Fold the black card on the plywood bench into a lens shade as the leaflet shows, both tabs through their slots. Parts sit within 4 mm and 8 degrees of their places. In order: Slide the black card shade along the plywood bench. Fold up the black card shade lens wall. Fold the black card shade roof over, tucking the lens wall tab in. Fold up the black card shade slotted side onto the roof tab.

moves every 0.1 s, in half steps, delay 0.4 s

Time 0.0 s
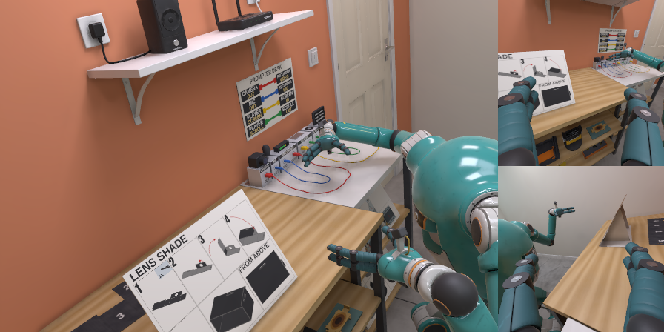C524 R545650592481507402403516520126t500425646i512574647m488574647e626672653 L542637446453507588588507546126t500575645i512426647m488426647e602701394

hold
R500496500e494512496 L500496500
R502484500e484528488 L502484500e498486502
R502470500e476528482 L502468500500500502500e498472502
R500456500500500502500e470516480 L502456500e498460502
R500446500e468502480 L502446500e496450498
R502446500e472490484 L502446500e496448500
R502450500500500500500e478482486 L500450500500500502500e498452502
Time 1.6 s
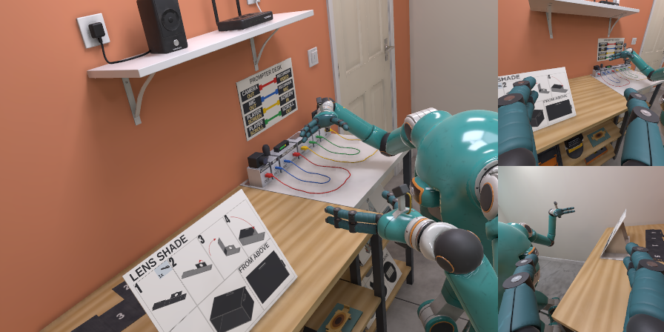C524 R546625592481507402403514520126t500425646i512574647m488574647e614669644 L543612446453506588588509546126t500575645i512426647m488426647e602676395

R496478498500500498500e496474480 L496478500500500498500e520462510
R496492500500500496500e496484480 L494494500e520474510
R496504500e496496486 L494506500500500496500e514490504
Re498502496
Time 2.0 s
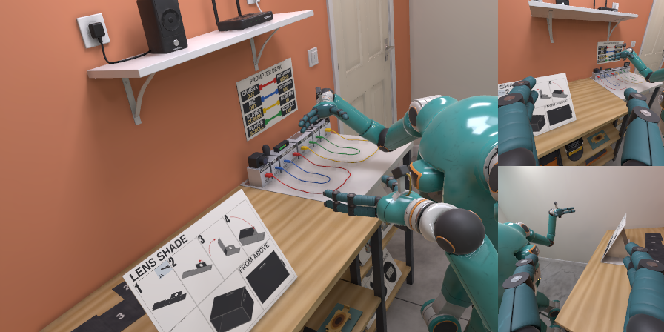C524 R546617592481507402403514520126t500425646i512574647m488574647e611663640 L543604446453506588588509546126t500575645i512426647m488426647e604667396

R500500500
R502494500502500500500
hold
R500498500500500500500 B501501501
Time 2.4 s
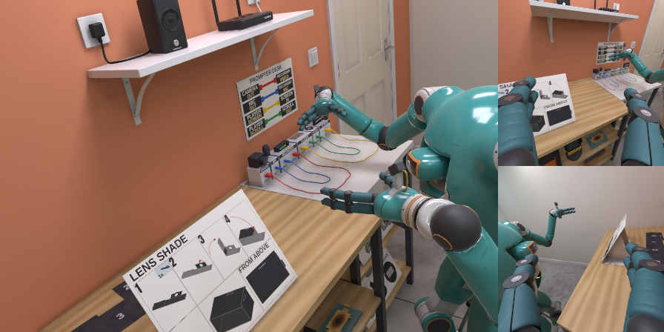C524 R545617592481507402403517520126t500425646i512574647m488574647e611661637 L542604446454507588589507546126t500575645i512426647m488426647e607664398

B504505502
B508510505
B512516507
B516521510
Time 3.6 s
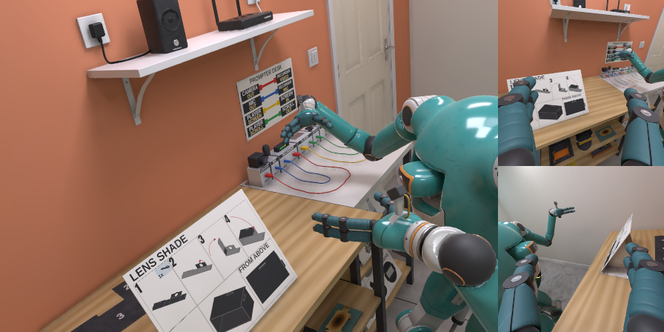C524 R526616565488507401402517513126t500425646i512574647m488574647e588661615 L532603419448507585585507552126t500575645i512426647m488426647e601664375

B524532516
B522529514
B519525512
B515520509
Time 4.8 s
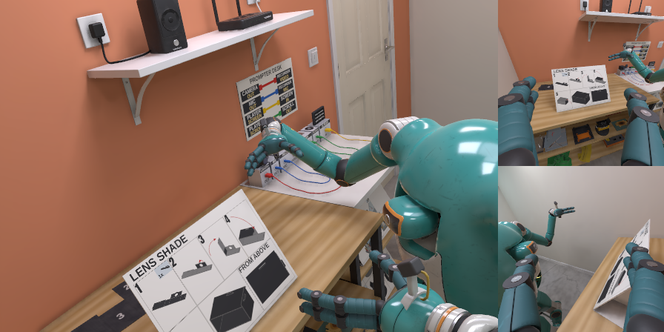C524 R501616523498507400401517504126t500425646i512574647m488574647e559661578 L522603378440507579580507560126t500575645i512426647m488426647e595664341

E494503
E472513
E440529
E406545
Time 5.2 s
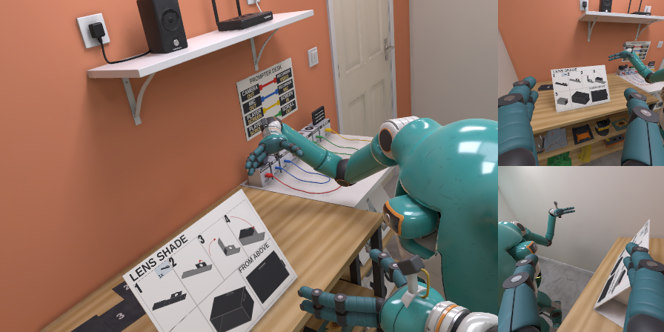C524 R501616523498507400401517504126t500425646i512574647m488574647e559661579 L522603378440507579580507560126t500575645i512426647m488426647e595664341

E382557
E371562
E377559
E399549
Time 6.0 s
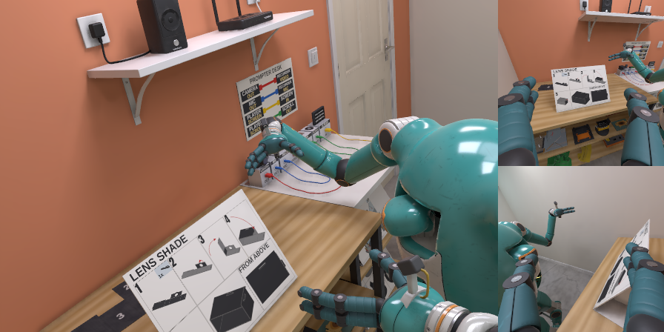C524 R501616523498507400401517504126t500425646i512574647m488574647e559661579 L522603378440507579580507560126t500575645i512426647m488426647e595664341

hold
hold
hold
hold
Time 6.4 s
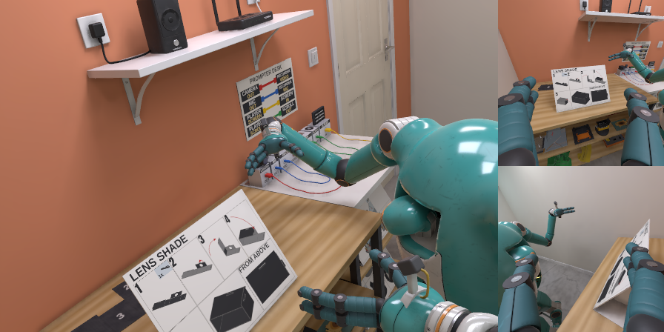C524 R501616523498507400401517504126t500425646i512574647m488574647e559661579 L522603378440507579580507560126t500575645i512426647m488426647e595664341

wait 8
R487500500500502500500 Lt500498500i500502500m500502500
R472502501503504500500 Lt500490500i500510500m500510500
R452502499504508499500 Lt500488500i500512500m500512500
R433502499507512499500 Lt500489500i500511500m500511500
R415504499507516499500 Lt500492500i500511500m500511500
R401506501510520499500 Lt500494500i500511500m500511500
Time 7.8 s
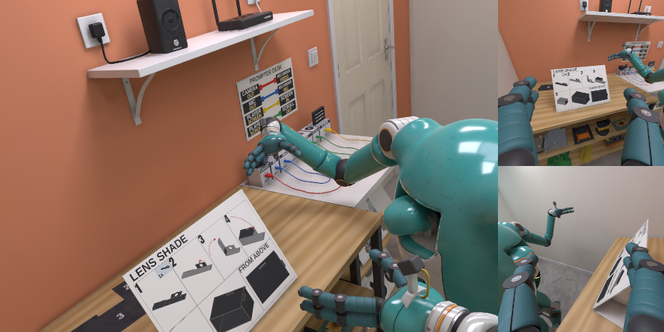C524 R498617523496508400402517505126t500425646i512574647m488574647e557660578 L522603378440507579580507560125t500572646i512430647m488430647e595664341

R397510499512522498500 Lt500495500i500511500m500511500
R397514499512522498500 Lt500494500i500504500m500504500
R398518500511522501500 Lt500493500i500504500m500504500
R399522499511524501500 Li500499500m500499500
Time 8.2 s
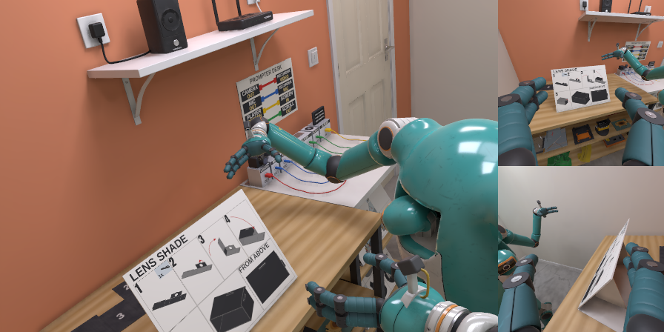C524 R483617523488513402402517514126t500425646i512574647m488574647e551656578 L522603378440507579580507560100t500560646i512443647m488443647e595664341

R401526498513524500500 Lt500498500i500506500m500506500
R402532499514526498500 Li500502500m500502500
R404538498514526498500 Li500501500m500501500
R407544498513526500500 Lt500489500i500507500m500507500
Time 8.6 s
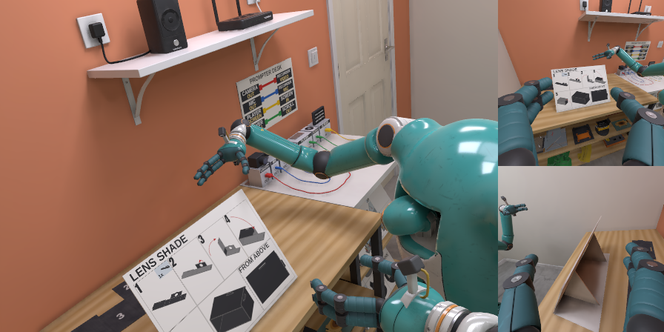C524 R461621523473521406406515530126t500425646i512574647m488574647e541649575 L522603378440507579580507560085t500553646i512450647m488450647e595664341

R409550498513528500500 Lt500497500i500500499m500500499
R414558497514530498500 Lt500495500i500504500m500504500
R421566496516530500500 Lt500503499i500497500m500497500
R428574496516530500500
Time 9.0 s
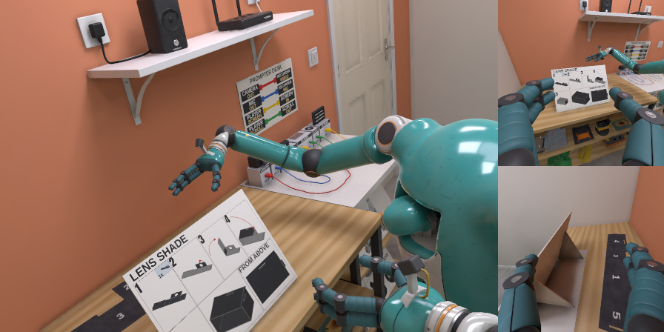C524 R440629523457530415413512548126t500425646i512574647m488574647e532644571 L522603378440507579580507560082t500552646i512452647m488452647e595664341

R436580496514530498500e488520468 Li500497500m500497500
R444586495514530498500 Lt500501500
R452590496514530498500
R461590497514528498500
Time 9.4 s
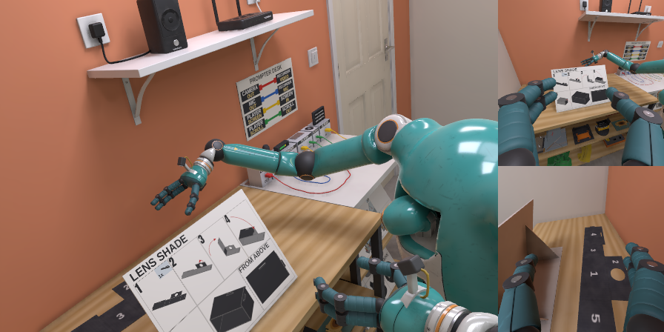C524 R419644523439540431427506568126t500425646i512574647m488574647e526643563 L522603378440507579580507560077t500548646i512454647m488454647e595664341

R471590496513522500500
R479584497508516501500
R486576499506512500500
R490570498
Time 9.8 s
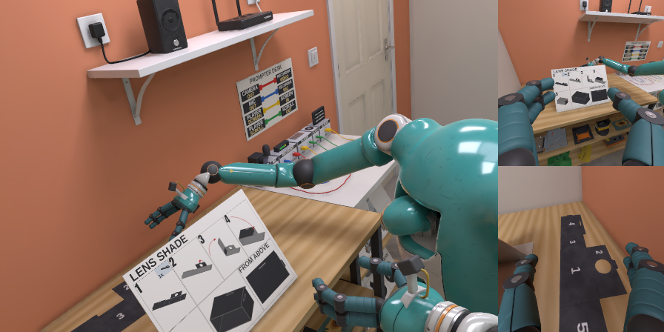C524 R408663523428547450442499582126t500425646i512574647m488574647e524648557 L522603378440507579580507560079t500549645i512453647m488453647e595664341

R493560498
R494548500
R497532500
R498522501
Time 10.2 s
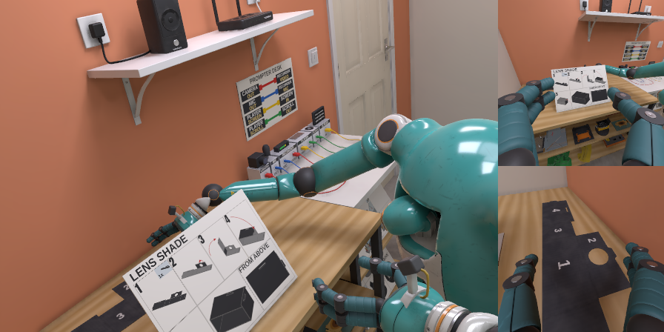C524 R405680523424549458450495586126t500425646i512574647m488574647e524652552 L522603378440507579580507560079t500549645i512453647m488453647e595664341

hold
R500504500
hold
hold
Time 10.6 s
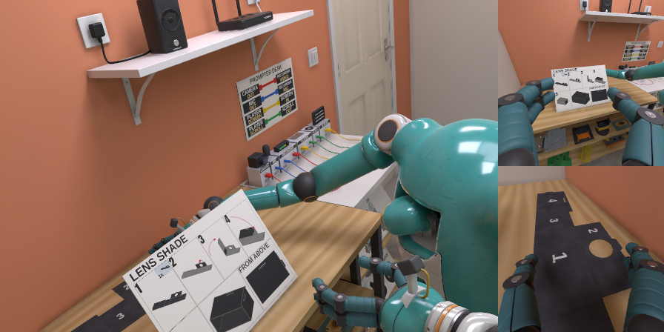C524 R404688523423549459450495586126t500425646i512574647m488574647e523653548 L522603378440507579580507560079t500549645i512453647m488453647e595664341

R501508502
R501522504500502500500
R501534507
R499536508502502499500
R500528506
R500520503
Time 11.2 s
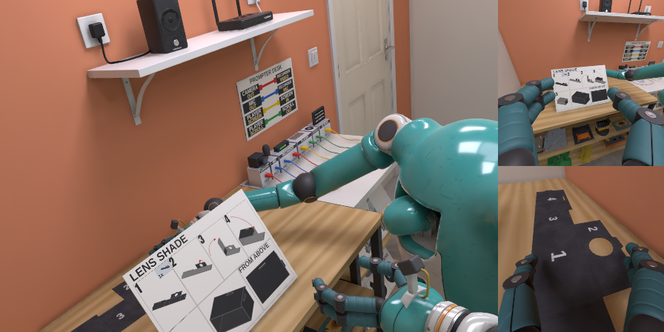C524 R404689523423549459450495586126t500425646i512574647m488574647e523654548 L522603378440507579580507560079t500549645i512453647m488453647e595664341

R506518508
R513520515
R526520530500502497500
R543520547500502494500
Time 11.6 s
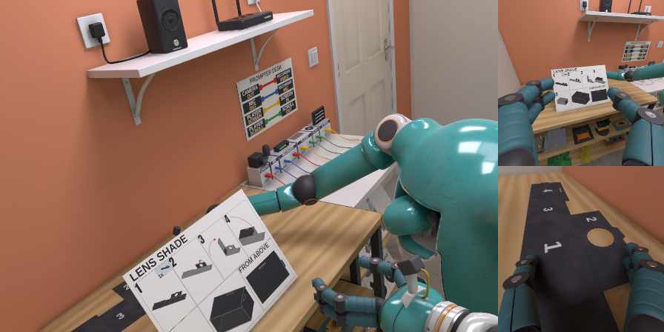C524 R404695524423549460451494587126t500425645i512574647m488574647e522654546 L522603378440507579580507560079t500549645i512453647m488453647e595664341

R556518557500502494500
R563518562500504494500
R566518562500504494500
R567516561500504494500m500501500
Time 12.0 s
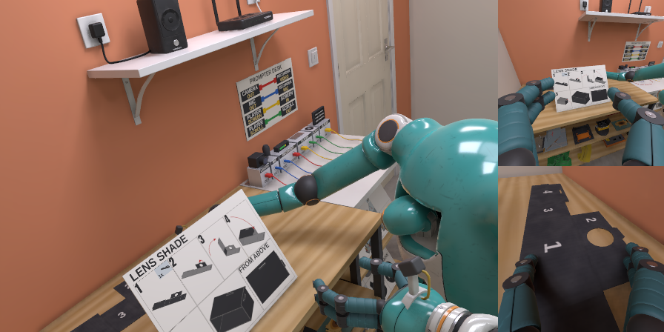C524 R407695528422548460452494587126t500425645i512574647m488574647e527657551 L522604378440507579580507560079t500549645i512453647m488453647e595664341

R571516558500504494500
R572514557500506494500
R572514554
R574514553500504494500
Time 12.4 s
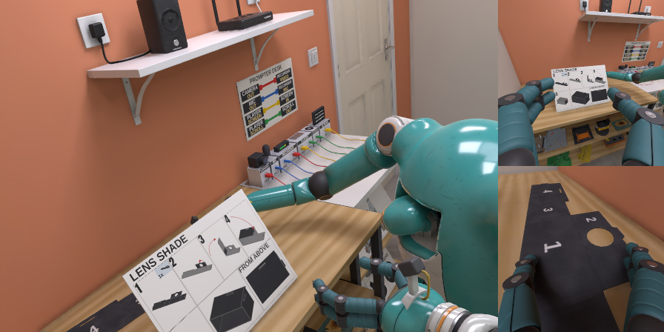C524 R419695539421549462454494589126t500425645i512574647m488574647e541661565 L522604378440507579580507560079t500549645i512453647m488453647e595664341

R573514548500506494500
R569514544500506494500
R557514536m500501499
R542514525500502494500
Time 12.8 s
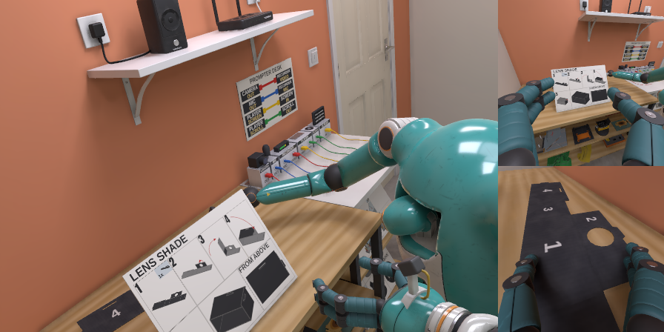C524 R432695549421550465457494590126t500425646i512574647m488574647e552661574 L522603378440507579580507560079t500549645i512453647m488453647e595664341

R527514516
hold
hold
hold
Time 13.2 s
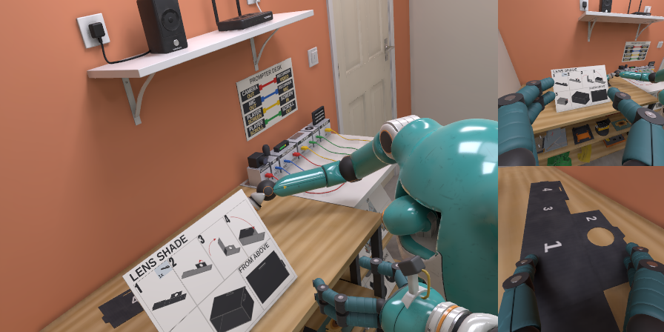C524 R446695559420551468460494591126t500425646i512574647m488574647e567659583 L522603378440507579580507560079t500549645i512453647m488453647e595664341

R511514507
R520514512500502497500m500500499
R534516518m500499500
R549516527502504496500m500500501
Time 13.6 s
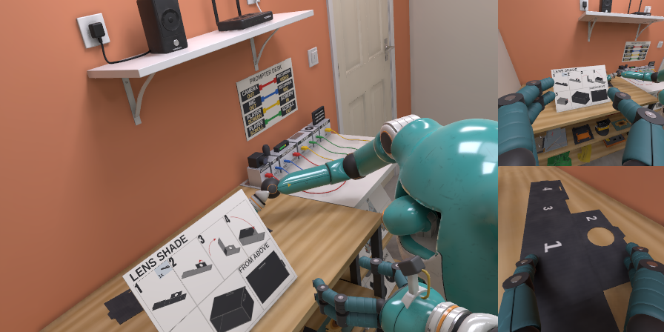C524 R448695560420551468460495592126t500425646i512574647m488574646e568659584 L522603378440507579580507560079t500549645i512453647m488453647e595664341

R563514533503504495500m500500501
R572514538503504495500
R575514539502504496500
R574514537502504496500
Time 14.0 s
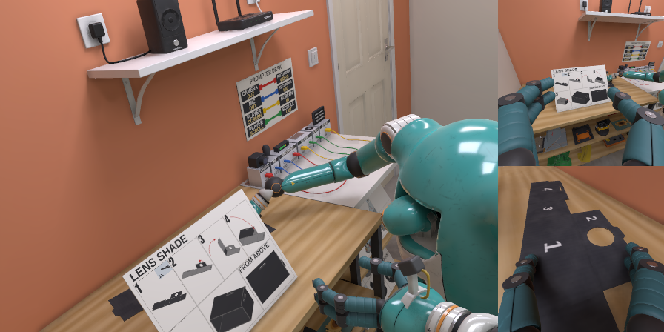C524 R453695563419551470462494592126t500425645i512574647m488574646e574658586 L522603378440507579580507560079t500549645i512453647m488453647e595664341

R574514537503504495500
R575512536503506495500
R577512535502506496500
R575512533502504496500
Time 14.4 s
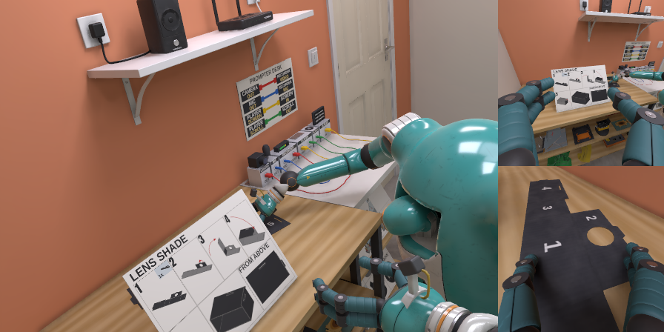C524 R468695571419552473465494594126t500425645i512574647m488574647e588654591 L522603378440507579580507560079t500549645i512453647m488453647e595664341

R575512533502504496500
R575510533502504496500
R577510532503506495500
R576510530502506496500
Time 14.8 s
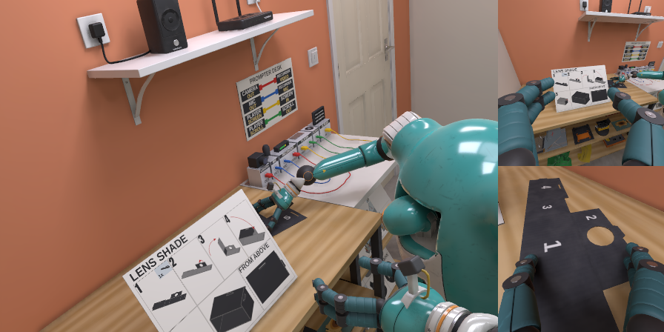C524 R483695578418553477469494595126t500425645i512574647m488574647e603649593 L522603378440507579580507560079t500549645i512453647m488453647e595664341

R577510529502504496500
R577510529502504496500
R576508527502504496500
R572508526502504496500m500500499
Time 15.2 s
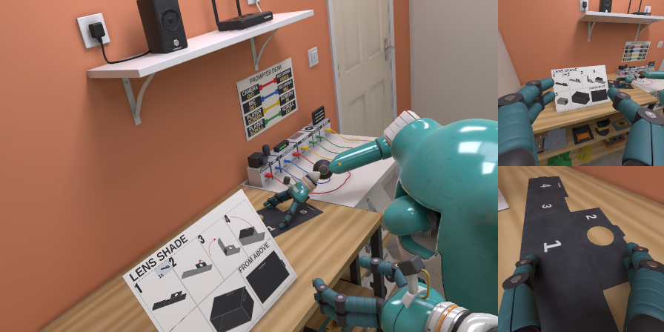C524 R498695585418554481474495596126t500425645i512574647m488574647e617644591 L522603378440507579580507560079t500549645i512453647m488453647e595664341

R559508520502504496500
R541508515
R526508509
R514508504
